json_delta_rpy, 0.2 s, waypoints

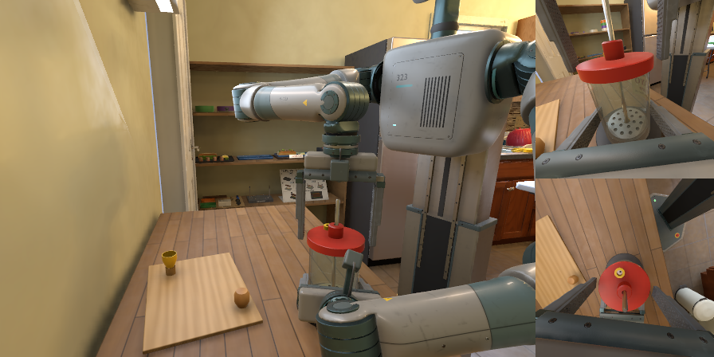R 499 78 166, -1 0 -100, -70 72 0, 128. L 496 74 56, -62 -72 -31, -75 66 0, 102. Camera 898 460 408, -52 -83 -23, -85 53 0

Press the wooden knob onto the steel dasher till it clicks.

{"right": {"position": {"x": -0.2, "y": -0.2, "z": 0.0}, "rotation": {"roll": 0.1, "pitch": 0.0, "yaw": -0.2}}, "left": {"position": {"x": 1.0, "y": -1.2, "z": 0.2}, "rotation": {"roll": -0.2, "pitch": 0.1, "yaw": 1.0}, "grip": 0.65}}
